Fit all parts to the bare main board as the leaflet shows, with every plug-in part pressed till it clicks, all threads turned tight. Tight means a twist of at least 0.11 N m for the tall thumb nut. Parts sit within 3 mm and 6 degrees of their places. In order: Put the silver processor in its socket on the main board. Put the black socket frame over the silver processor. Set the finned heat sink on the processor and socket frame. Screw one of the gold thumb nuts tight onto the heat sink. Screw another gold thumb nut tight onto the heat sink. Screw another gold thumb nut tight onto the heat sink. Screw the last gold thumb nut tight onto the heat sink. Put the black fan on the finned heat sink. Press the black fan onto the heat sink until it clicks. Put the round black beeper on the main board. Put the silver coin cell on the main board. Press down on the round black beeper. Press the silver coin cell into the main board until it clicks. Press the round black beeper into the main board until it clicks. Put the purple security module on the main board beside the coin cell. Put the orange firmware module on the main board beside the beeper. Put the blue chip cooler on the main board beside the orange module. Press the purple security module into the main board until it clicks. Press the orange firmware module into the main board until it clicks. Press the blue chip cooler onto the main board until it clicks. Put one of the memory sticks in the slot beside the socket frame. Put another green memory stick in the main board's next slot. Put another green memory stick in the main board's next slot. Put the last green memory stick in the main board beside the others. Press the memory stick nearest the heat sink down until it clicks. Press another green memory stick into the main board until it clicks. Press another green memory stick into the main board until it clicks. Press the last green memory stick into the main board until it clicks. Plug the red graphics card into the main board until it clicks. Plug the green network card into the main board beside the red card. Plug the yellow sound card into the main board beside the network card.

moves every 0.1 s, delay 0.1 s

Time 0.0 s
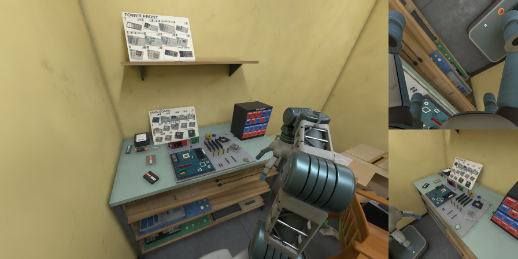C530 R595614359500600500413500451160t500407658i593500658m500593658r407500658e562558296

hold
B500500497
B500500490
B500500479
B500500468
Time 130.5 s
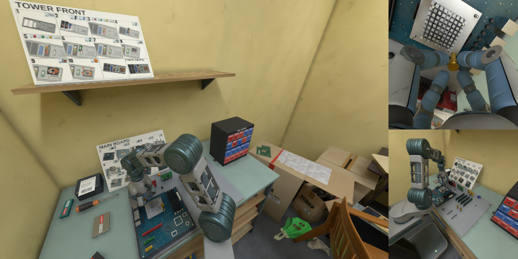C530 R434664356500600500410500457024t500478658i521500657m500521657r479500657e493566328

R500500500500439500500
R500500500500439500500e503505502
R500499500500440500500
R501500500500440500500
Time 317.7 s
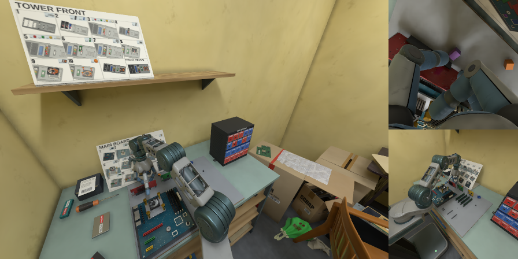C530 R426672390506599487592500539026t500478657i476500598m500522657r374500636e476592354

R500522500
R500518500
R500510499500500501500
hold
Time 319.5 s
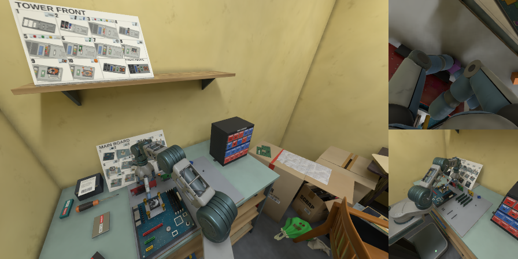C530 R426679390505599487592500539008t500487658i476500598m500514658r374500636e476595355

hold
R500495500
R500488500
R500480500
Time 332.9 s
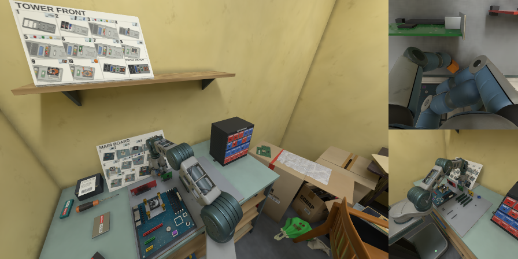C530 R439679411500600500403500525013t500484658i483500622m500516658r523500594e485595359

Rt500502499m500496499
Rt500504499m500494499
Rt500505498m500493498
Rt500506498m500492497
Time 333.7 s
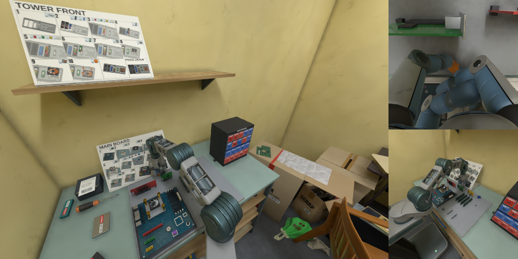C530 R439679411500600500403500525009t500486658i483500622m500515658r523500593e485595359

R500495500
R500489500
R500480500
R501472498
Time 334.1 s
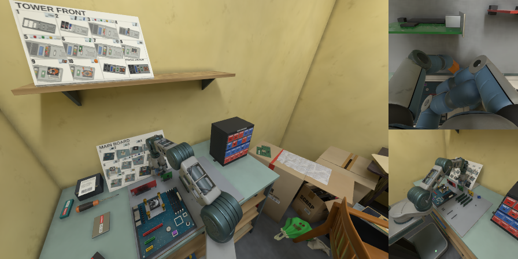C530 R439676411500600500403500525009t500486658i483500622m500515658r523500593e485593358

R504466494500498500500
R509465488500496500500
R517471478500492500500
R524480468500489499500e529476476
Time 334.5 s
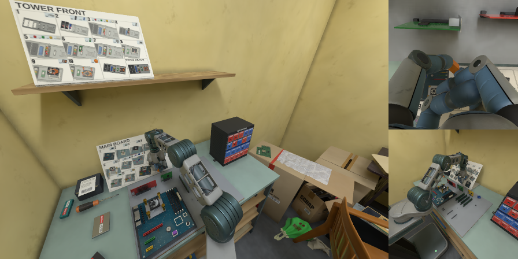C530 R442662407500600500402499521009t500486658i483500622m500515658r523500593e491584353

R530492460500487499500
R533502456499486500500
R533508455499485500500
R533509454499485500500
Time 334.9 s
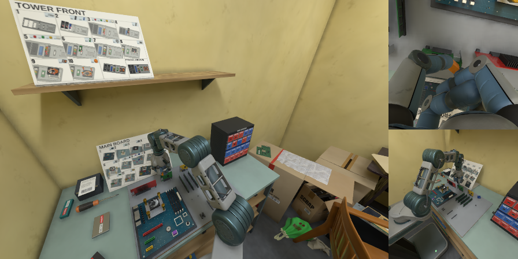C530 R454660390500600501400500502009t500486658i483500622m500515658r523500593e506574340

R533508454499485500500
R534508454499485499500
R534509455499485499500
R533509455499485500500
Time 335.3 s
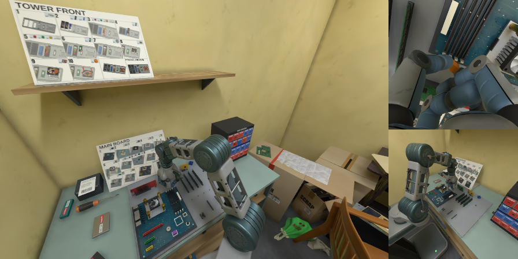C530 R468664371500600501402500480009t500486658i483500622m500515658r523500593e519566327

R534508455499485500500
R534508455499485499500
R530508459499486499500
R525508465499488500500
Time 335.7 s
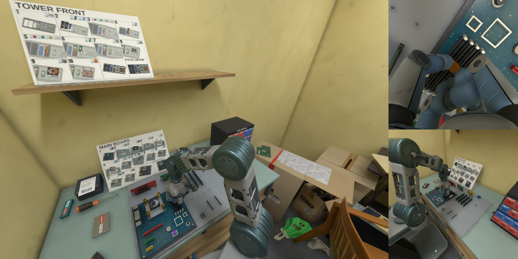C530 R482668352500600501409500458009t500486658i483500622m500515658r523500593e532561315

R517511478499493500500
R508513490499497500500
R501510498
hold
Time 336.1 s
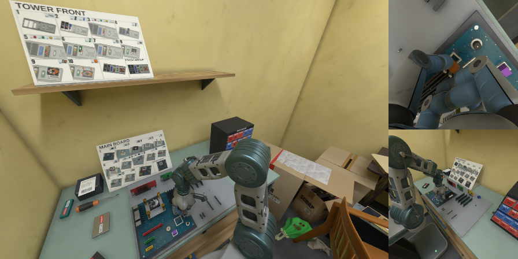C530 R488672343499600500413500450009t500486658i483500622m500515658r523500593e534560313

R500500500
hold
hold
R500502500500500499500
R500504500e497504499
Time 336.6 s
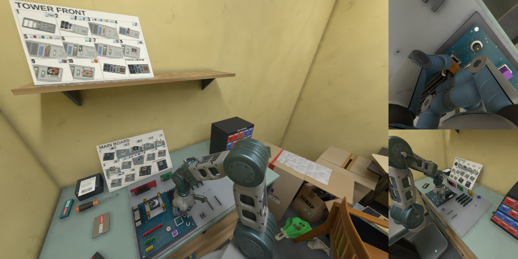C530 R488673343500600500413500450009t500486658i483500622m500515658r523500593e533560313

R500504500
R501503499
R500502500
hold
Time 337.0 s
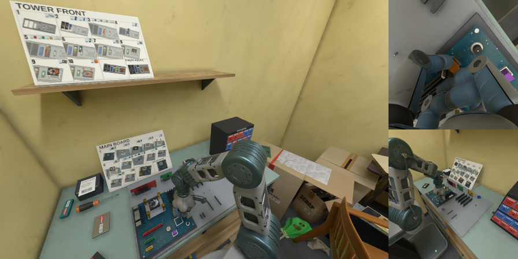C530 R488675343500600500413500450009t500486658i483500622m500515658r523500593e533562313

hold
Rt500490500m500508500
Rt500483499m500510499
Rt500485496m500510499
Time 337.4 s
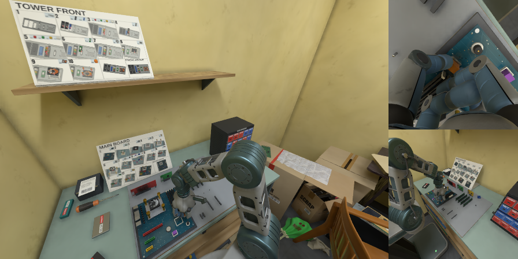C530 R488675343500600500413500450015t500483658i483500622m500517658r523500593e533562313

Rt500491500m500507500
Rt500502501m500501500
Rt500506502m500498500
hold
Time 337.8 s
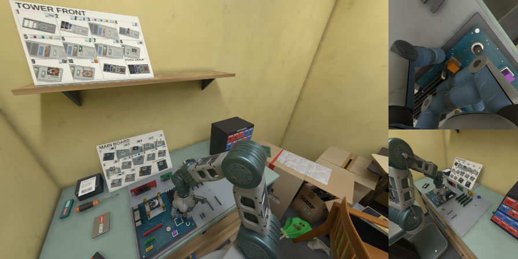C530 R488675343500600500413500450033t500472657i483500622m500525657r523500593e533562313

Rt500504500
hold
hold
hold
R500495500
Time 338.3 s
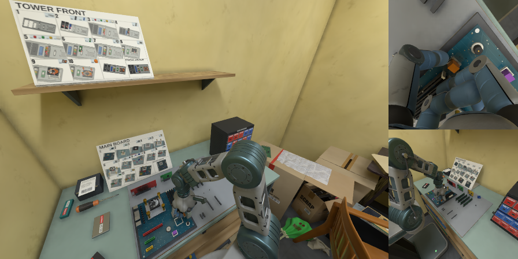C530 R488675343500600500413500450026t500478657i483500622m500522657r523500593e533562313

R500490502
R501489512
R502492523
R502495531
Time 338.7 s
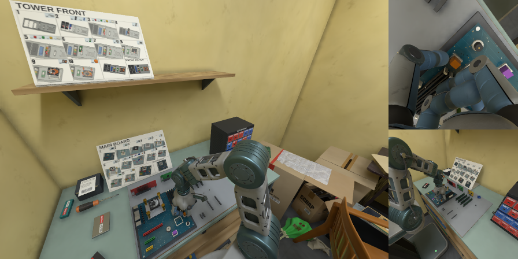C530 R489671345500600500413500450026t500478657i483500622m500522657r523500593e534561313

R503497533
R502498528
R502499520
R501499511
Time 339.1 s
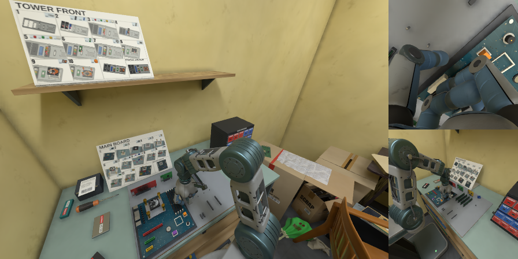C530 R490670359500600499413500450026t500478657i483500622m500522657r523500593e532563319

hold
hold
hold
R501490503500504500500t500493500i539500535m500507500r458500561
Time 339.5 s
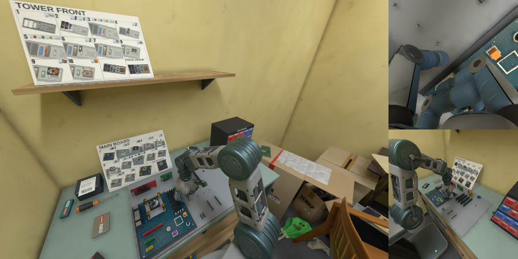C530 R490670361500600500413500450026t500478657i483500622m500522657r523500593e532563320

R503481509500510500500i616500533r379500562
R506483520500523500500i634500514r362500547
R510492530501536501500i603500486r374500513
R512499536501543501500i553500477r434500477
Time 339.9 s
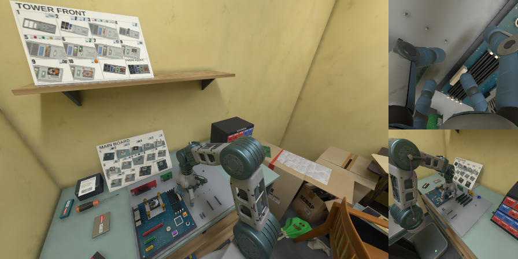C530 R493664368500600500402500480039t500471657i602500653m500529657r404500657e534563321

R513501538500545501500i520500487r474500484
R512501538500545502500i509500493r487500489
R512501538500545502500
R513500537500545502500e501510520
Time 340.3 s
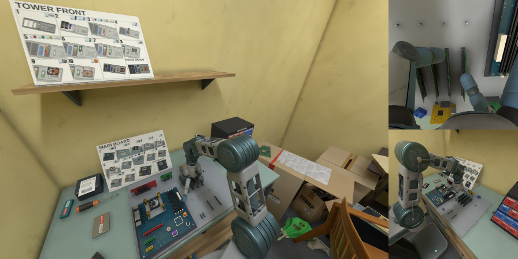C530 R498664384498600500411498545040t500471657i623500639m500529657r377500640e533565330

R513501537500545502500e501511521
R513501537499545502500e501511522
R512501538499544502500e500511523
R512501538499544502500e499511525
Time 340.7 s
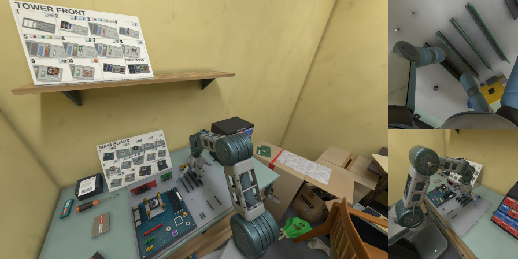C530 R503664400495600501457497590040t500471657i624500638m500529657r376500638e533570339

R512501538499544502500e499512525
R507501543499542502500e495515530
R500502548499537501500e490521535
R488503551499525501500
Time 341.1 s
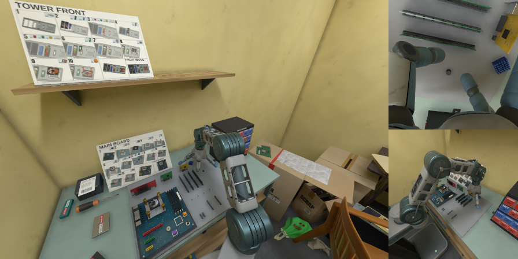C530 R506664419494600501517500599040t500471657i624500638m500529657r376500638e531577353

R480505549500513501500
R477506544
R479506536
R487510522
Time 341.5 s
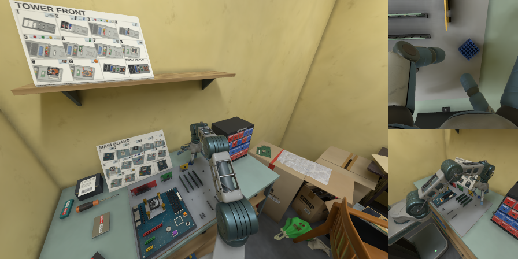C530 R498667437493600501529501596040t500471657i624500638m500529657r376500638e521591368

R494513508
R499509502501500500500
hold
hold
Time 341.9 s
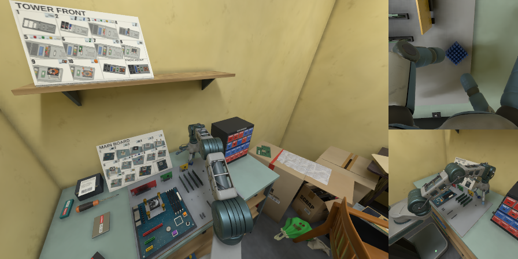C530 R497671440493600502528500596040t500471657i624500638m500529657r376500638e520594370

hold
R501509499500501500500
R501519499
R501521500500501500500
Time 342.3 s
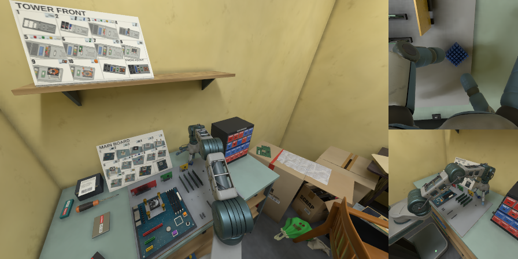C530 R497674439493600502529500596040t500471657i624500638m500529657r376500638e520595370

R500517500
R500510500
hold
R500500500
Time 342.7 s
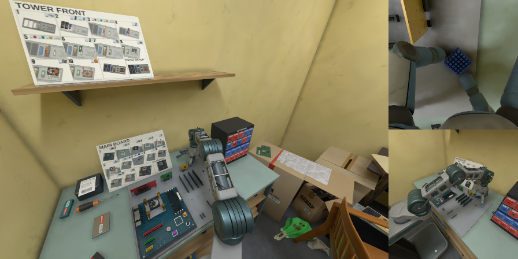C530 R497679440493600502530500596040t500471657i624500638m500529657r376500638e520596371

hold
Rt500505500m500494500
Rm500490500
Rt500505500m500495500
Rt500505500m500495500
